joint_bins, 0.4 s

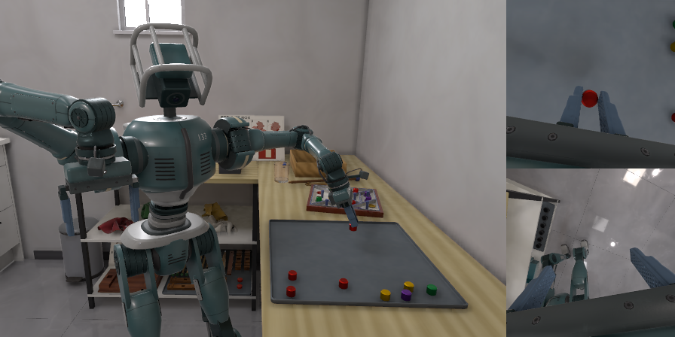R joints -21 129 34 112 -54 84 -142, 382 -291 291, 0 0 -100, 0 -100 0, 110. L joints 111 96 -118 123 -119 75 70, 381 471 109, 34 26 -91, 62 -78 1, 24. Torso joints 436. Base. Camera 1091 -431 583, -79 55 -26, 57 82 1

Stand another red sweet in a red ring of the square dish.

128 128 128 128 128 128 128 255 120 190 152 128 134 123 63 53 128 128 128 128
